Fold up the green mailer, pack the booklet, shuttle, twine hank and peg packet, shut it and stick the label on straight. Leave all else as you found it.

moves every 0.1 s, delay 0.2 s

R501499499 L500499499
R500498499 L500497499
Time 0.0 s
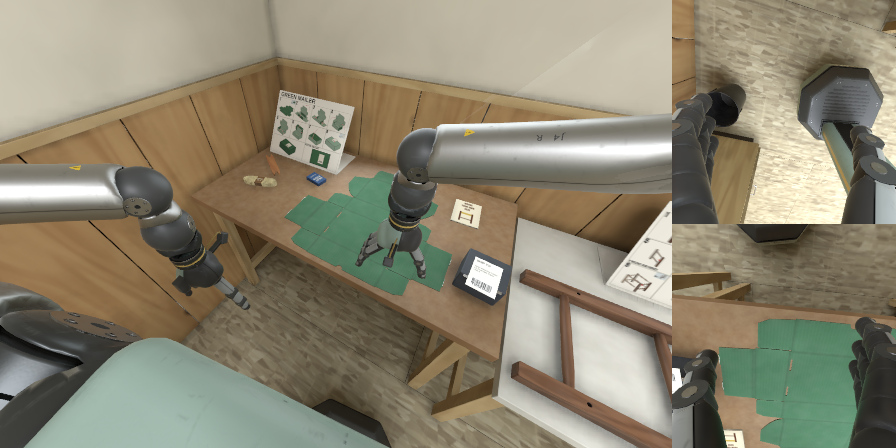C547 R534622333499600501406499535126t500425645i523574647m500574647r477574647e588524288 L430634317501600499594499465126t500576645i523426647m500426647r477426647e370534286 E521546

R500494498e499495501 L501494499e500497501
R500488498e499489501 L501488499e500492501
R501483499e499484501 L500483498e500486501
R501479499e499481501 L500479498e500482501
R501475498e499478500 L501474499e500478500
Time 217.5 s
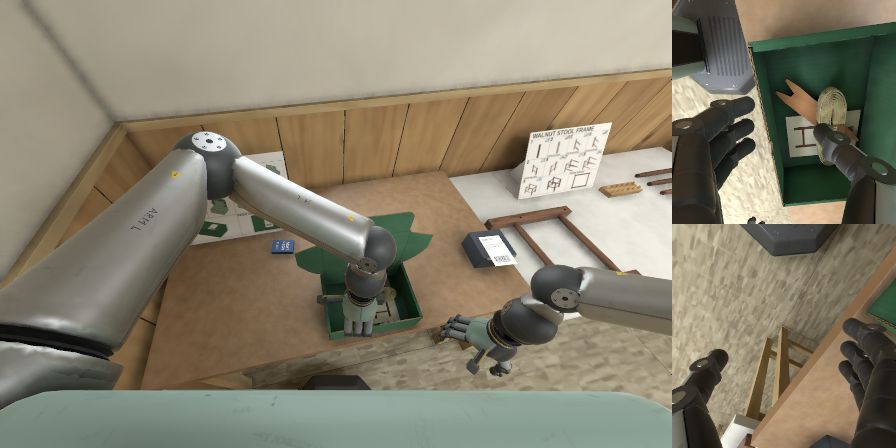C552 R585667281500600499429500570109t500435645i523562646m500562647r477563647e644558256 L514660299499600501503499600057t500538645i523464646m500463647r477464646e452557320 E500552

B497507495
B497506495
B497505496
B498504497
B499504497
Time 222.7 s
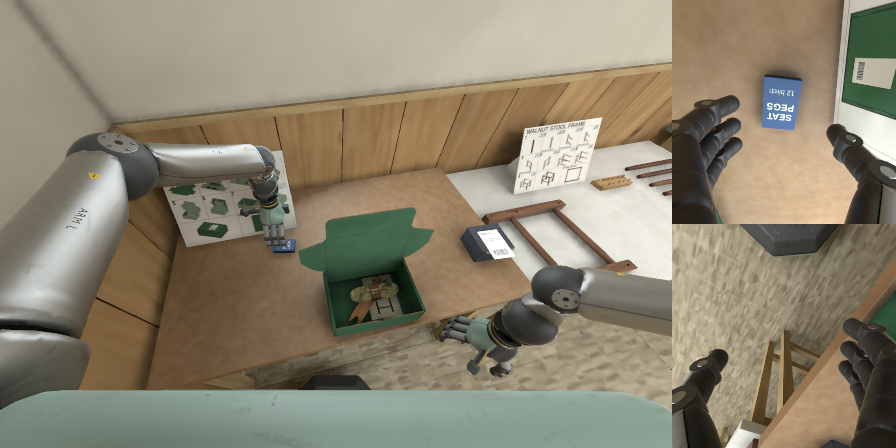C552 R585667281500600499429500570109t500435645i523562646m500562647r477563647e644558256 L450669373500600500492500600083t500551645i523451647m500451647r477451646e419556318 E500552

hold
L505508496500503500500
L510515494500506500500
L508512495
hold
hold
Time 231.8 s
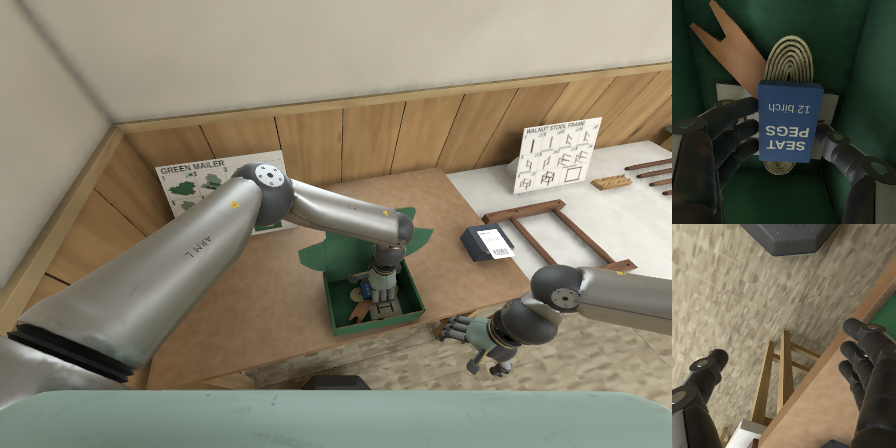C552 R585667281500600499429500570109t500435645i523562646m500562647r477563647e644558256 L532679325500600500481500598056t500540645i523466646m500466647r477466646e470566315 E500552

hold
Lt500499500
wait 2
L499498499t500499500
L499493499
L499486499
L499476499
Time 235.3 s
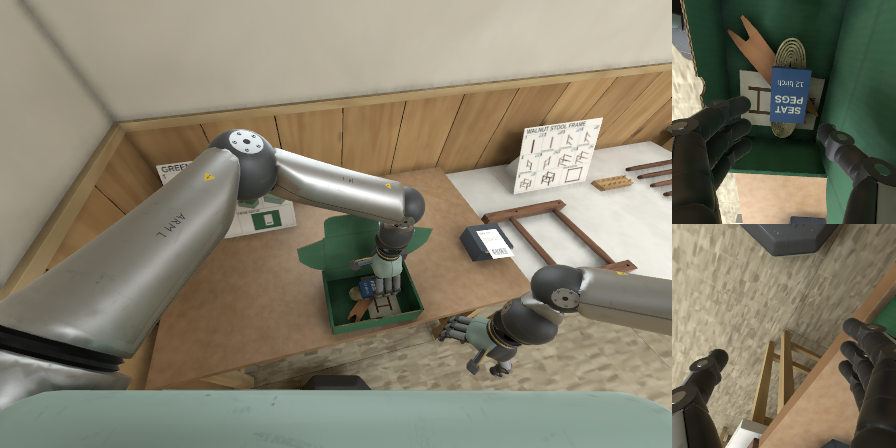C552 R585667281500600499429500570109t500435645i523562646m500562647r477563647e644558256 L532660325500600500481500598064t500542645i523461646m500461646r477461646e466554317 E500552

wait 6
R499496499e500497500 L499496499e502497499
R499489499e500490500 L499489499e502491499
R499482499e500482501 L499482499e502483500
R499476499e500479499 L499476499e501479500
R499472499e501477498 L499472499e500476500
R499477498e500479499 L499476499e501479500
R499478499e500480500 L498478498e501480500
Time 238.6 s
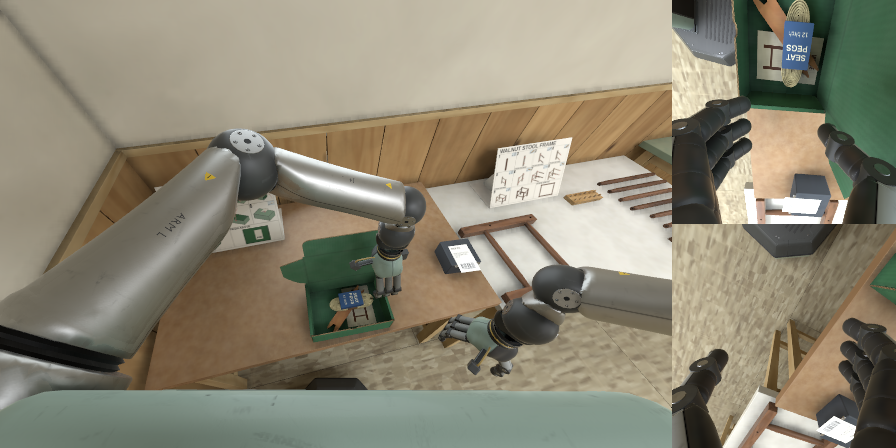C552 R585667281500600499429500570109t500435645i523562646m500562647r477563647e643557256 L532660325500600500481500598064t500542645i523461646m500461646r477461646e466554317 E500552

B500466500
B500478500
B500490500
B495494509
B485489526
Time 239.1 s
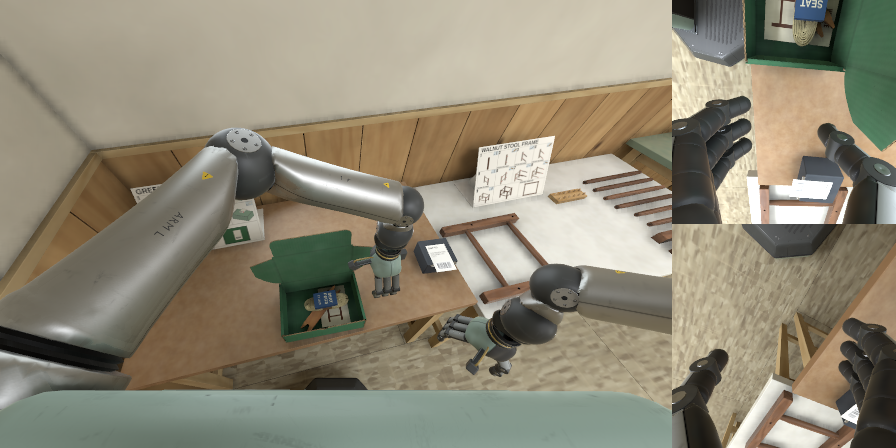C552 R583667281499600499429500570109t500435645i523562646m500562647r477563647e641558257 L531660325500600500481500598064t500542645i523461646m500461646r477461646e463554317 E500552

B475480543
B469474554
B466472557
B469475552
B478482539
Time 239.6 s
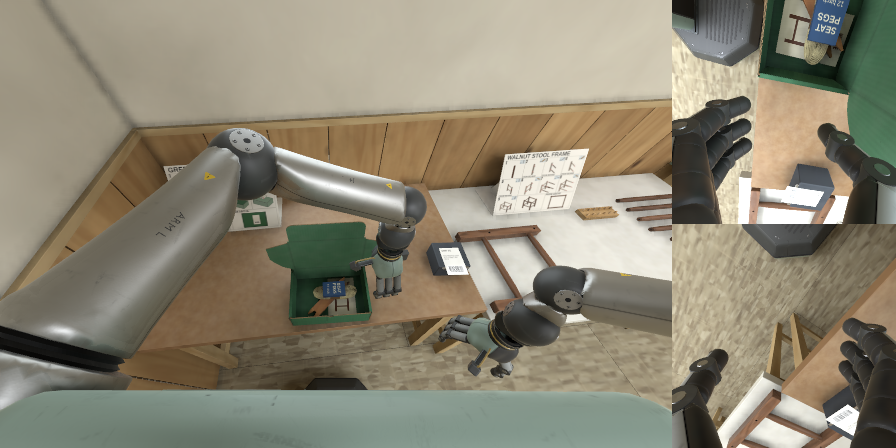C552 R585666281500600500429500571109t500435645i523562646m500562647r477563647e644557255 L533659325500600500481500598064t500542645i523461646m500461646r477461646e467554317 E500552

B489490521
hold
hold
hold
hold
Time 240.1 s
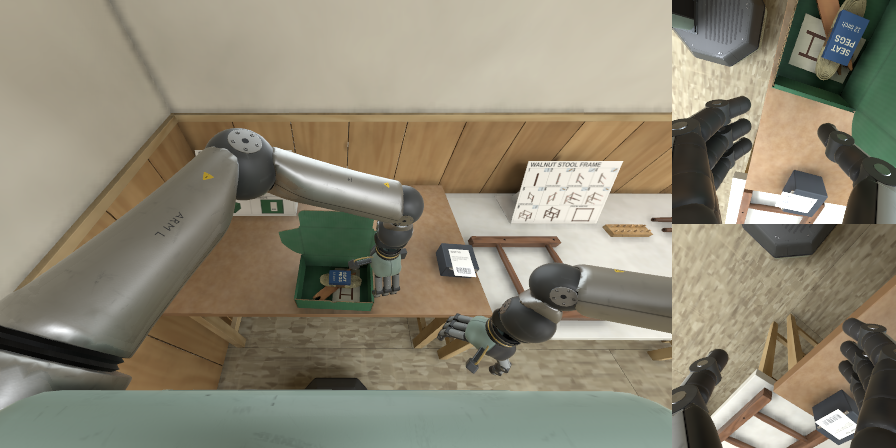C552 R585666282500600499429501570109t500435645i523562646m500562647r477563647e643558257 L532660325500600500481500598064t500542645i523461646m500461646r477461646e466554317 E500552

hold
hold
hold
hold
R492497515500493503500t500501500i500499500m500499500r500499500 L480491508500502493500i500501500m500501500r500501500
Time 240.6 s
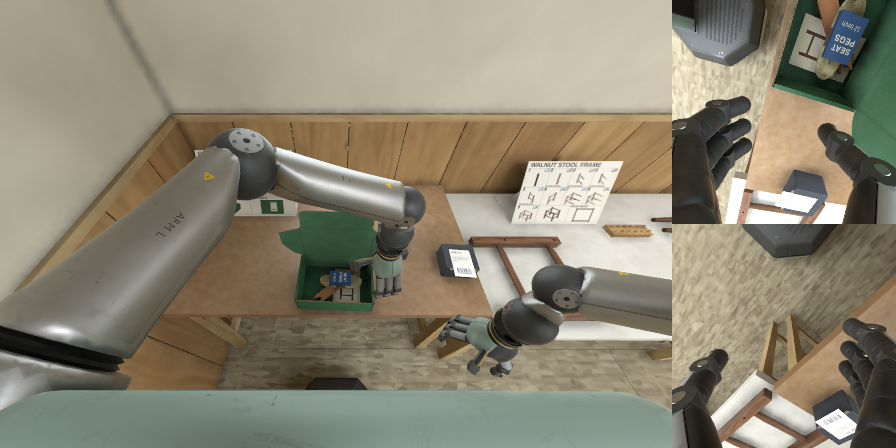C552 R585666281500600499429500570109t500435645i523562646m500562647r477563647e643558257 L532659325500600500481500598064t500542645i523461646m500461646r477461646e466554318 E500552

R486495528501486506500t500505500i500495500m500496500r500496500 L462481513500503487500t500496500i500504500m500504500r500504500
R484493530502483507500t500508500i500492500m500493500r500492500 L451478516499503485500t500495500i500505500m500505500r500505500
R487494524502483507500t500510500i500490500m500490500r500490500 L451481514499504484500t500495500i500505500m500505500r500505500
R491495520502483507500t500509500i500489500m500489500r500489500 L452483512500504484500t500495500i500504500m500505500r500505500
R493496519503483507500t500508500i500489500m500489500r500489500 L453485512500504485500t500499500i500500501m500500501r500500501e422498485
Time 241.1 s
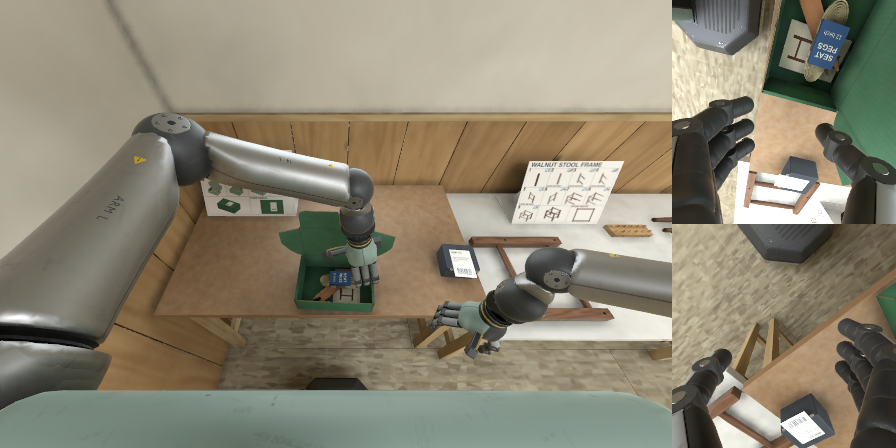C552 R580664293490600500415492552096t500442645i523555646m500556647r477556647e643557260 L515652331521598499486504599056t500539645i523465646m500465646r477465646e433550320 E500552

R493496520504484507500t500506500i500488500m500489500r500489500 L454489513500504485500t500491499i500504500m500504500r500504500e430501478
R493496520504484507500t500506500i500488500m500488500r500489500 L452492514500503485500t500499500i500501500m500502500r500501500e434503473
R491495521504483507500t500507500i500488500m500488500r500488500 L450494516500503485500t500496499i500503499m500503499r500503499
R491495521504484507500t500509500i500495500m500490500r500489500 L451496518501503484500t500501500i500501500m500500499r500500501
R492495521505484507500t500510500i500495500m500495500r500495500 L451499520501503484500t500500501i500500501m500499500r500499500
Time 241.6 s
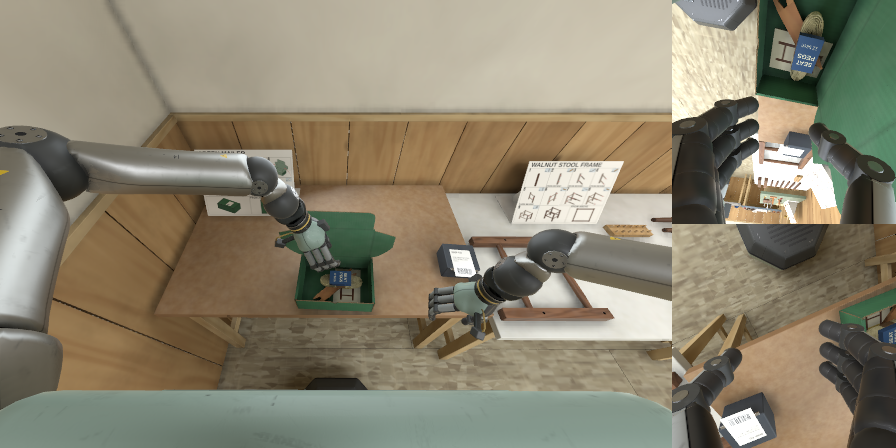C552 R576662304478597501405478522070t500451645i523537646m500539647r477539646e642556263 L490645339547588498494506600047t500534645i523468646m500468647r477468646e396550308 E500552

R493495520505484507500t500510500m500497500r500496500e497496509 L453501521501503485500t500501500i500499500r500499500
R493495520506484507500t500510500m500498500r500498500 L456501525502503485500
R494495520506484507500t500507499i500496499m500495499r500495499 L459503528502503484500
R494494520507484507500t500501500i500499500m500499500r500499500 L461504531502503484500
R494493521507485507500t500502500 L464503533502502485500
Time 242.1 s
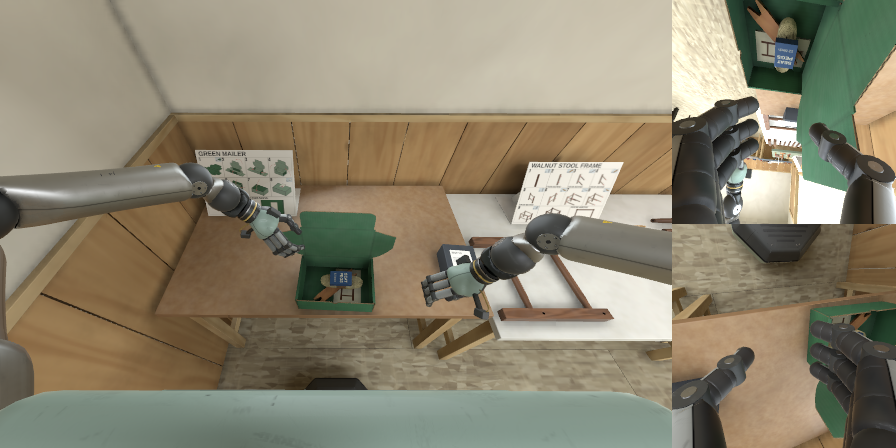C552 R572660316465594501407465491050t500464645i523532646m500532646r477532646e641556267 L467646352570571497501503600048t500534645i523468646m500468647r477468646e380557295 E500552

R494493521507485507500 L470501532501502488500
R494493520508485507500 L478499527501501492500
R494493520509485507500 L489498516
R494492519509485507500 L497499504
R494491519509486507500
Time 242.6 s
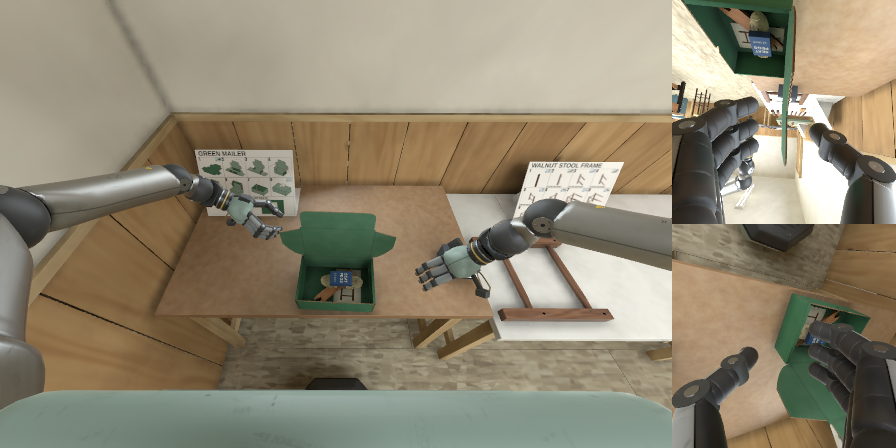C552 R568657327453588502419457459048t500466645i523532646m500532647r477531647e639555271 L453647367582557496505500600049t500534645i523468646m500468647r477468646e385563298 E500552

R494491519509486507500e493497513
R493492519510486507500
R492492520510486507500
R491492518510487507500
R490491518511487507500
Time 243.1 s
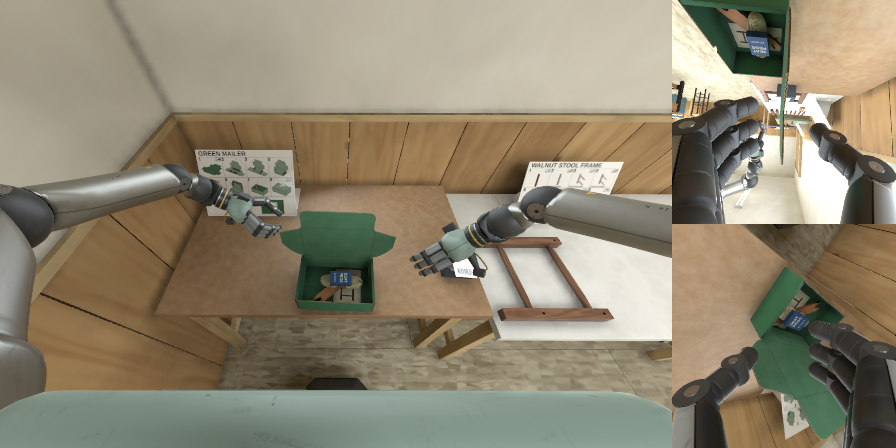C552 R564652339441581502440458432048t500466645i523532646m500532647r477531647e636555277 L453647367582557496504500600049t500534645i523468646m500468647r477468646e385563298 E500552

R490492517511487507500
R489492518512488507500
R488494518512488506500
R487495517513488506500
R486496517513488507500
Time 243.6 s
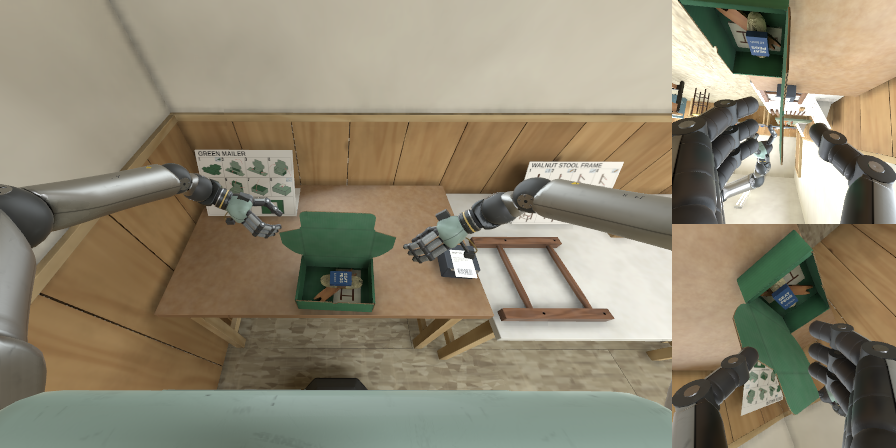C552 R558648349431572503463468413048t500466645i523532646m500532647r477531647e632556283 L453647367582557496504500600049t500534645i523468646m500468647r477468646e385563298 E500552

R486497517513489507500
R485497517513490507500
R485498516514490507500
R486499516514490506500
R487499515513491506500
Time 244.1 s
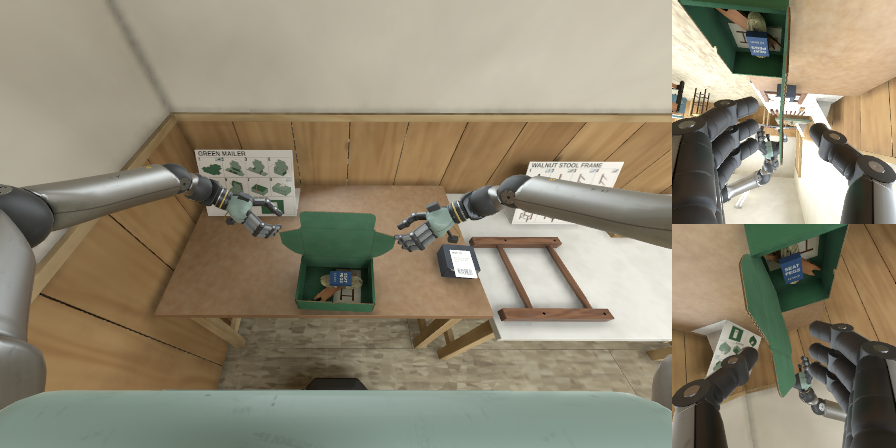C552 R550647359422562503486488402048t500466645i523532646m500532647r477531647e627559290 L453647367582557496504500600049t500534645i523468646m500468647r477468646e385563298 E500552

R491499509508494504500
hold
hold
hold
hold
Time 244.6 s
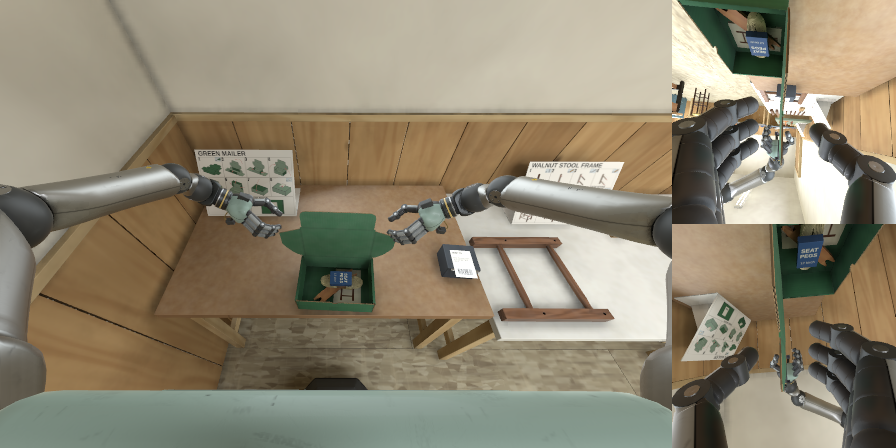C552 R547647363418557503496500400048t500466645i523532646m500532647r477531647e623562293 L453647367582557496504500600049t500534645i523468646m500468647r477468646e385563298 E500552

hold
L501499499
R500499499
hold
hold
R499513500t500503500i500497500m500496500r500497500 L502513499t500497500i500503500m500503500r500503500
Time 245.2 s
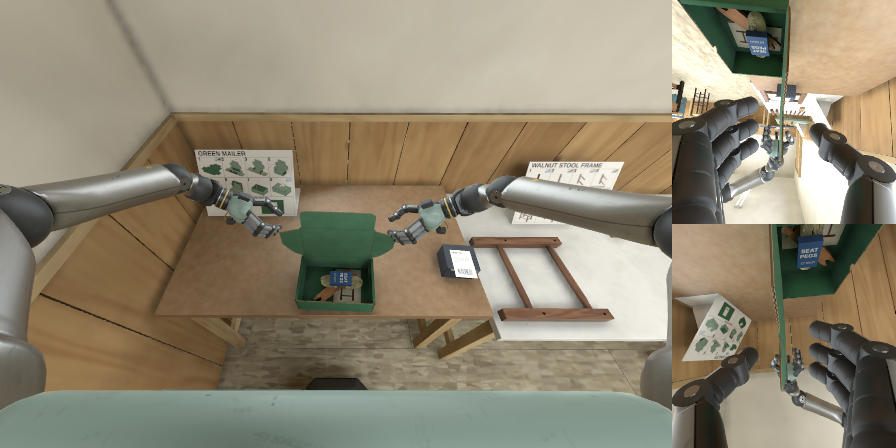C552 R547647363418557503496500400048t500466645i523532646m500532647r477531647e623562293 L453647367582557496504500600049t500534645i523468646m500468647r477468646e385563298 E500552

R498528501t500505500i500495500m500495500r500495500 L503528499t500495500i500504500m500505500r500505500
R497535501m500495500 L504536500i500505500m500505500
R497534502500501500500t500505500i500495500m500495500r500495500 L504534501t500495500i500504500m500505500r500505500
R497534501t500505500i500496500m500495500r500495500 L504534499500499500500t500495500i500504500m500505500r500505500
R497531500501501500500t500505500i500496500m500495500r500495500 L503530498t500495500i500504500m500505500r500505500
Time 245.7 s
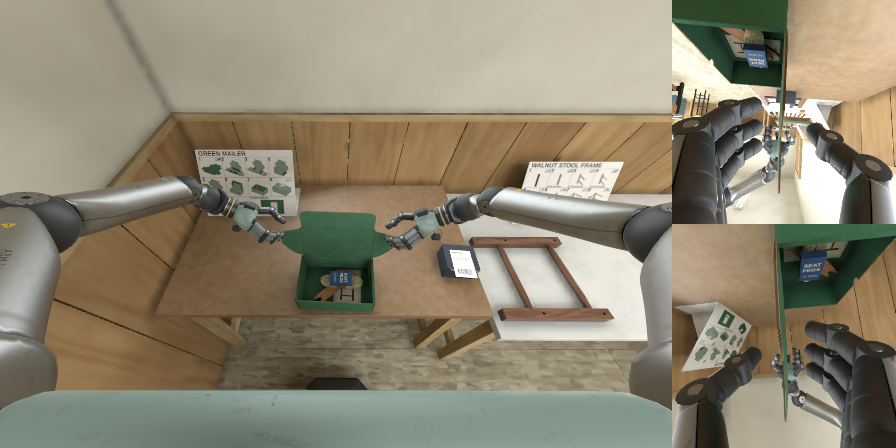C552 R546660364418557503496499400039t500470645i523527646m500526647r477527646e618570296 L454660367582557496505501600039t500530645i523472646m500473647r477473646e391571301 E500552

R498518499t500505500i500496500m500495500r500495500 L502518498t500496500i500504500m500505500r500505500
Rt500505500i500496500m500495500r500495500 L500505499t500496500i500504500m500505500r500505500
Rt500505500i500496500m500495500r500495500 Lt500496500i500504500m500505500r500505500
R500499498t500505500i500496500m500495500r500495500 L500499498t500496500i500504500m500505500r500505500
Rt500505500i500496500m500495500r500495500 Lt500496500i500504500m500505500r500505500
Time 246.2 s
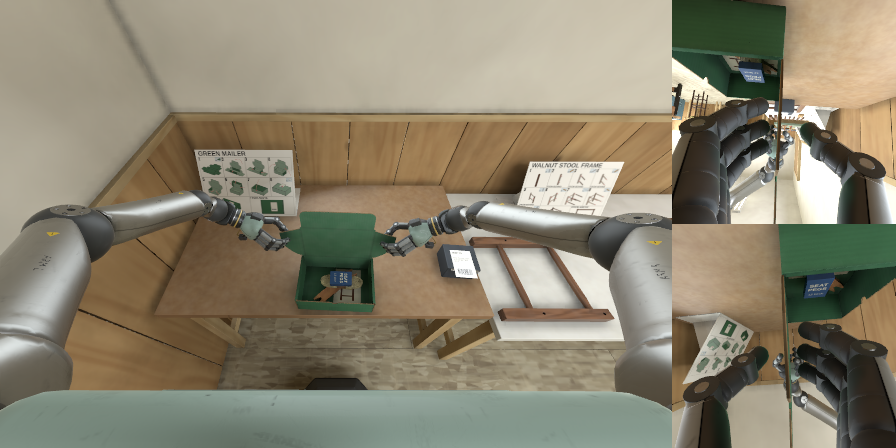C552 R545669364418557504495500400024t500477645i523521646m500519647r477519646e614576298 L455669368582557497504500600026t500524645i523478646m500480647r477480646e395577302 E500552

Rt500505500i500496500m500495500r500495500 Lt500496500i500504500m500505500r500505500
Rt500505500i500496500m500495500r500495500 Lt500496500i500504500m500505500r500505500
Rt500505500i500496500m500495500r500495500 Lt500496500i500504500m500505500r500505500
Rt500505500i500496500m500495500r500495500 Lt500496500i500504500m500505500r500505500
Rt500505500i500496500m500495500r500495500 Lt500496500i500504500m500505500r500505500
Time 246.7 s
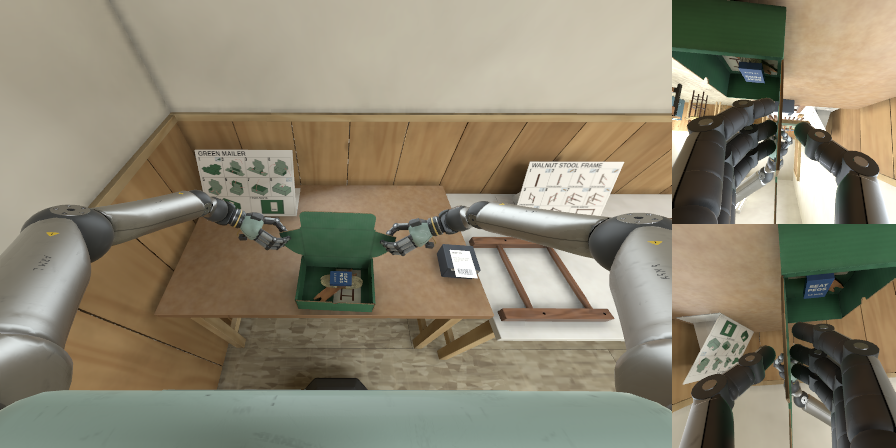C552 R545669364418557504495500400010t500484645i523515646m500512647r477512647e614576298 L455669368582557497504500600013t500518645i523484646m500487647r477487647e395577302 E500552

Rt500505500i500496500m500495500r500495500 Lt500496500i500504500m500505500r500505500
Rt500505500i500496500m500495500r500495500 Lt500496500i500504500m500506500r500505500
Rt500505500i500496500 Lt500496501i500504501r500505500
Rt500499500i500496500m500499499r500499500 Lt500496500i500504500
Ri500495500 Lt500495500i500505500m500500499
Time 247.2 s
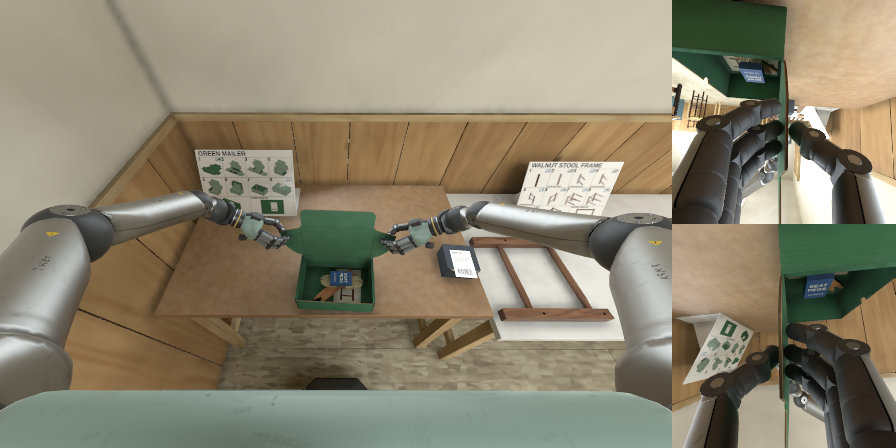C552 R545669364418557504495500400000t500489645i523510646m500507648r477506647e614576298 L455669368582557497504500600002t500513645i523489647m500493647r477493647e395577302 E500552

Ri500495500 Lt500499499m500502499
Rt500508497i500499499m500496498r500496498 Lt500494497i500503499m500506498r500505498
Rt500515494i500497498m500492498r500493497 Lt500488494i500505497m500509496r500508496
Rt500520491i500495497m500490497r500490496 Lt500483491i500507496m500511495r500510495
Rt500518492i500493497m500490496 Lt500484492
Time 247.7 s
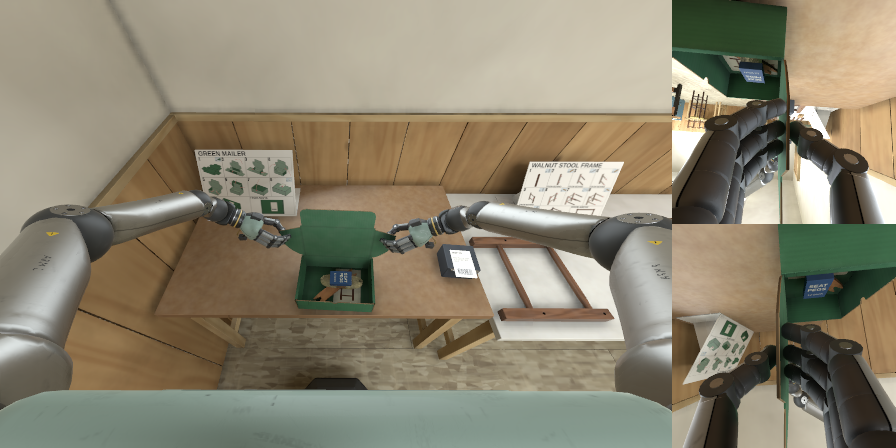C552 R545669364418557504495500400000t500489645i523507646m500506646r477505647e614576298 L455669368582557497504500600000t500511645i523494646m500495647r477495647e395577302 E500552

hold
Rt500516492
hold
hold
hold
L499498499
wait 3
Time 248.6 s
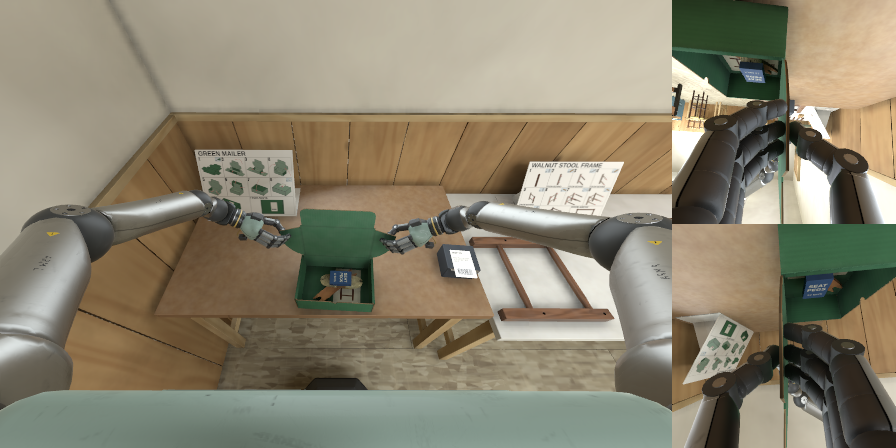C552 R545669364418557504495500400000t500490645i523507646m500506647r477505647e614576298 L455669368582557497504500600000t500511644i523494646m500495647r477496646e395577302 E500552

R499500493500508500500e510499491 L500499493500492500500
R498500488500516500500 L500499488500485500500
R497499484500519500500 L500499485501483500500
R497500484500519500500 L501499486501483500500
R496500487500520500500 L502499488500482500500
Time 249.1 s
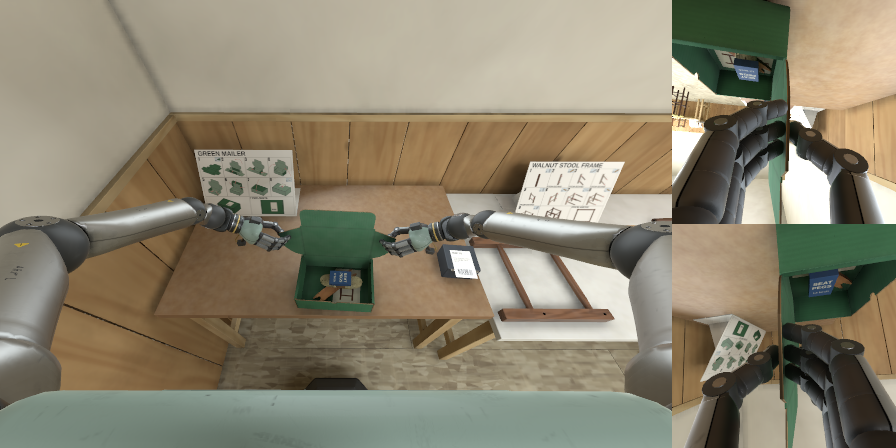C552 R545669361420557519477500403000t500490645i523507646m500506647r477505647e622575290 L455669364581557511487500599000t500511644i523494645m500495646r477495646e384578293 E500552

R495499489500520500500 L503499490500482500500i500504498r500510495
R494499489500519500500 L504499490500483500500e485503480
R493500489500519500500 L505499490500483499500e488502482
R492500489500519500500 L505499490500482499500
R492500490500520500500i500495497m500489495r500490495 L506499490500482500500
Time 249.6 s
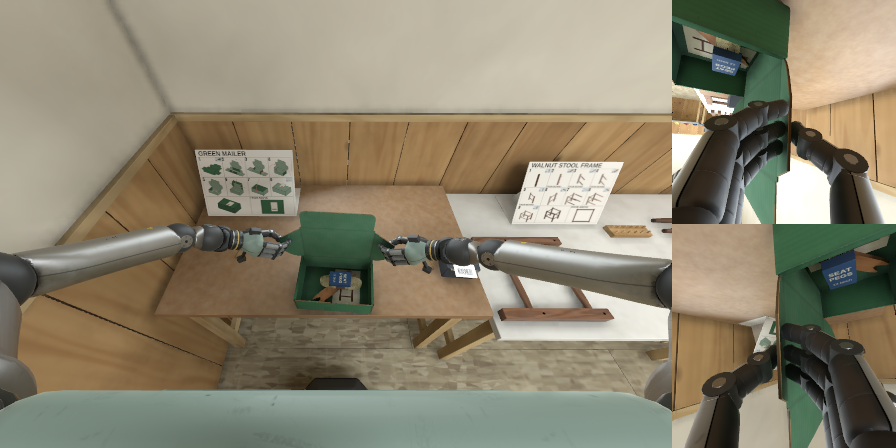C552 R543669357432557546444500417000t500490645i523506646m500505647r477505647e630578279 L457669360574557536456500590000t500511644i523495645m500495646r477494646e374580279 E500552

R491500491500520501500 L507499491501482500500
R490500491500519501500 L507499491501482500500
R489500492500519500500 L508499492500482500500i500502499r500512495
R488500493500519500500e489516506 L509500493500483499500
R488500494500519500500 L509500493500483499500
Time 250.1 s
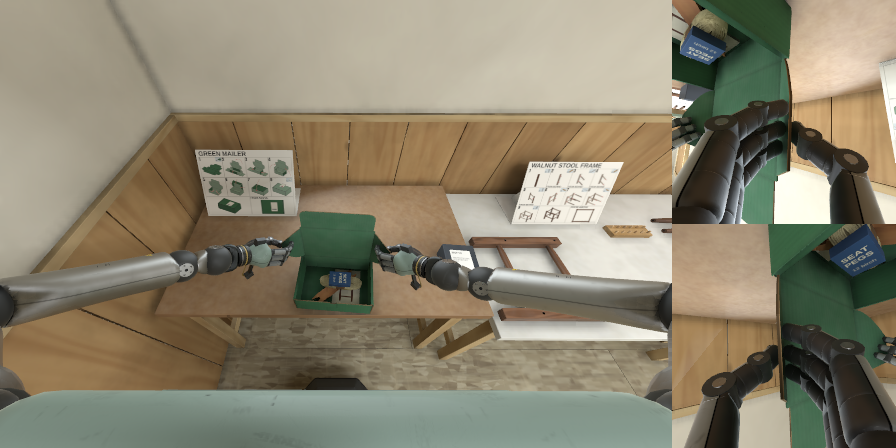C552 R539669353453557567418500442000t500490645i523506645m500505647r477505647e630584276 L459669357557558558429500570000t500511644i523495645m500495646r477494647e371583272 E500552

R488500494500519500500 L509500493500482500500
R488499495500519500500 L509500494501482500500
R488499496500518500500 L510500495501482500500
R492500497501512500500 L510500495500483500500e515519507
L509500495500484500500e516519508
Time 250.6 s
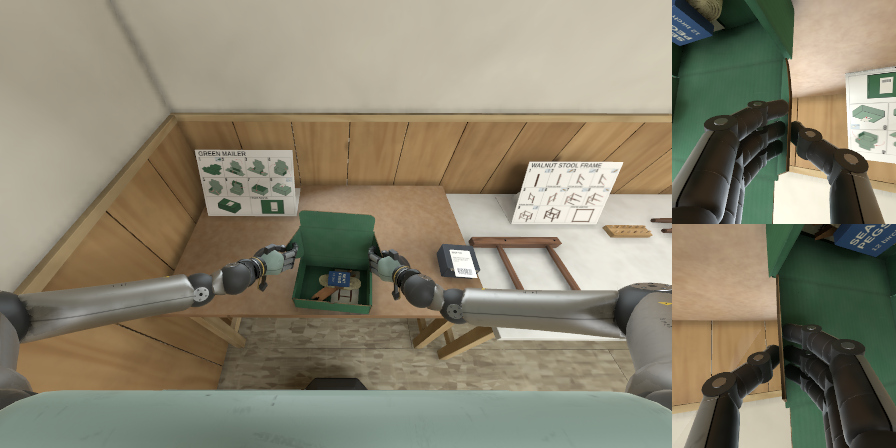C552 R535669351478558579404500474000t500490645i523506645m500505647r477505647e621595279 L463669354536557574410500544000t500511644i523495645m500495646r477494647e374591271 E500552

L506500497500489500500
L504500498
hold
hold
R488499496500502500500t500512495i500497499m500491496r500492497 L504500500501502500500t500488495i500502500m500507497r500509496
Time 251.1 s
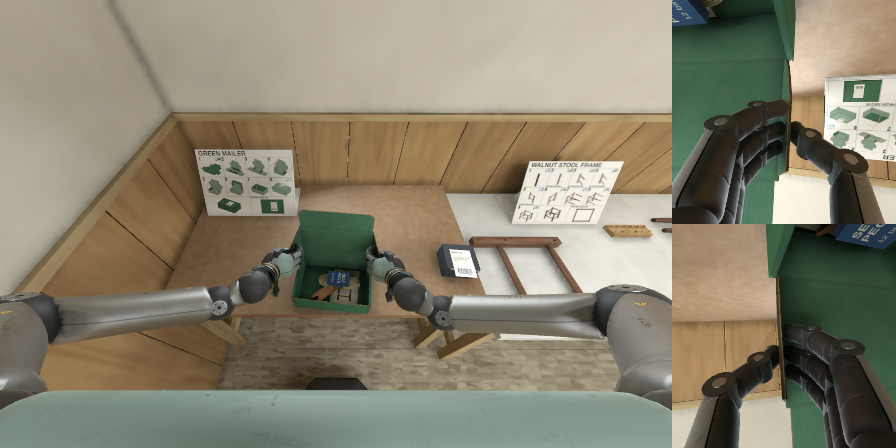C552 R534669351482557580403500478000t500490645i523506645m500505647r477505647e619597279 L465668353524558578404500529000t500511644i523495645m500495646r477494647e378596273 E500552

R479499492500505500500t500504499i500499500m500497499r500497499 L508500500500504500500t500496498i500501500m500503499r500503499
R476499491t500499500i500499500m500501500r500501500e477514512 L513500498500504499500t500501500i500500499m500499500r500499500
R478499494i500499499r500502500 L517499495i500501499r500497501
R481499496i500499498r500504500 L518499493m500499500r500496501
R483499496t500502499i500499498m500502500 L517499494t500499499i500502499m500498500
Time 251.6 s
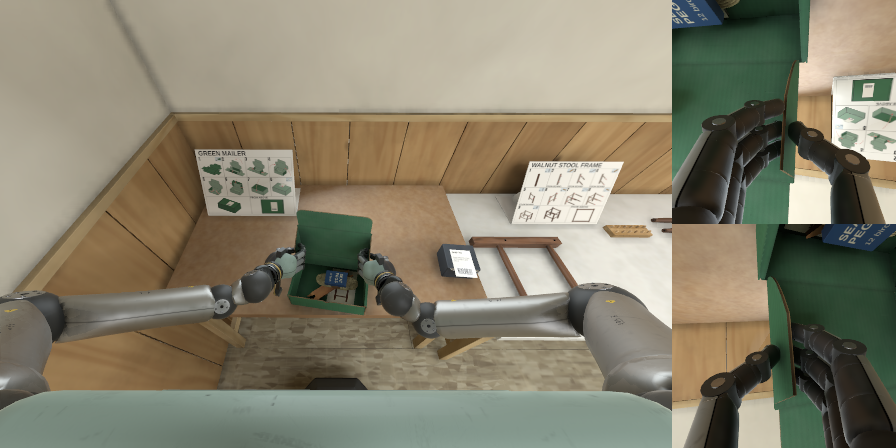C552 R526669348485557581402500482002t500486646i523510647m500506647r477504646e612603283 L470669352528557577406501533002t500514645i523491646m500494647r477495646e381597274 E500552

R485499498t500501498i500500498m500504500r500504500 L515499496t500500499i500500499m500496500r500496500
R487499500t500497498i500505499m500509500r500509500 L514499497t500503498i500494499m500491499r500491499
R491499500t500494497i500509499m500511500r500512500 L510499497t500506498i500489500m500486499r500487500
Rt500492498i500514500m500512500r500513501 Lt500510498i500487501m500485499r500487500
Rt500492498i500510501m500509500 Lt500510499m500491500
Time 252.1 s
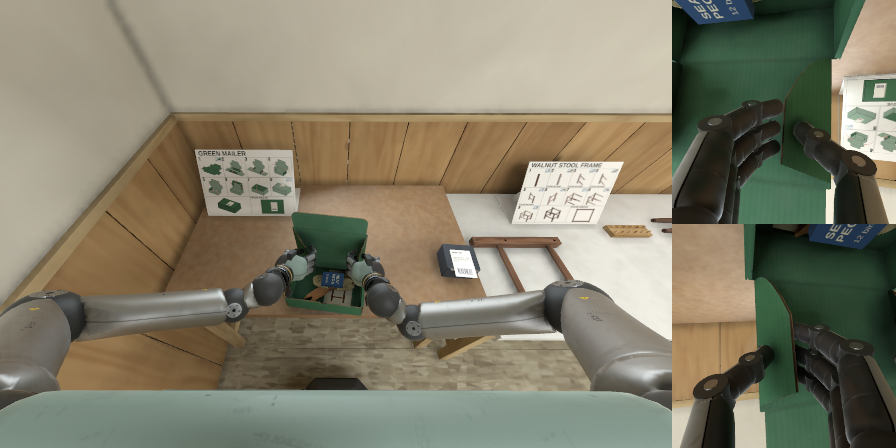C552 R520669348485557581402500482016t500480645i523515645m500514647r477513646e606606285 L477668351528557577406500533017t500520645i523487645m500485646r477486646e384600276 E500552

Rt500494498i500504501m500506500 Lt500508499m500497500
Rt500497499 Lt500505500
hold
Rt500502500i500499500 L500500500
L500501500t500500501
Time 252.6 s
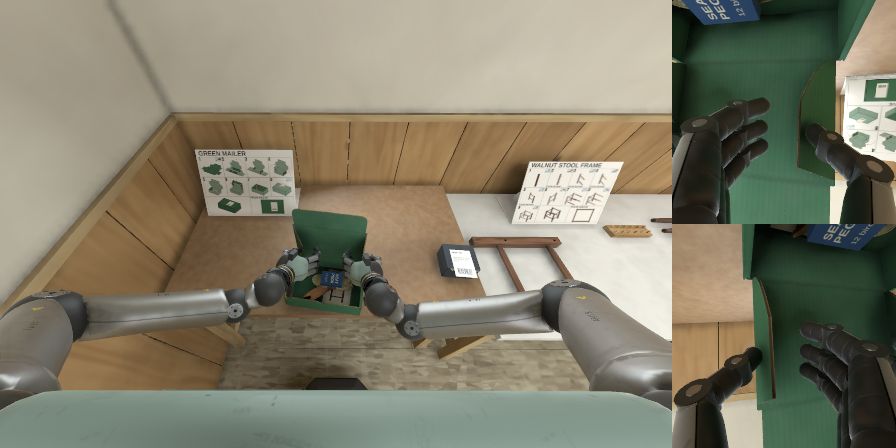C552 R519669348485557581402500482035t500470644i523524647m500523647r477522647e606606285 L477668351528557577406501534036t500531644i523478646m500477646r477477647e384600276 E500552

R500499499t500504501 Lt500499501
Rt500505501 Lt500498501
Lt500497501
Rt500505500 Lt500496501
Rt500505500 Lt500496500
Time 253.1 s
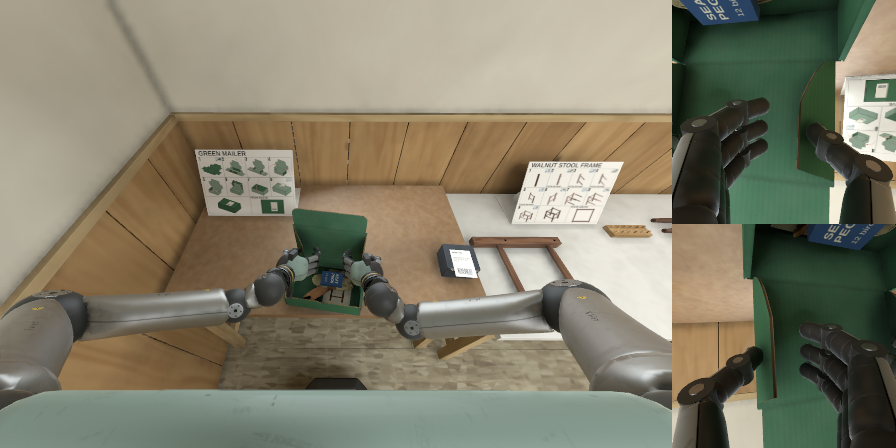C552 R519669348485557581402500482034t500472645i523523646m500523647r477522647e606606285 L477669351528557577406500534036t500530645i523478646m500477646r477477647e384601276 E500552

Lt500496500
Rt500504500 Lt500496500
Rt500504499 L501499499
hold
Lt500497499
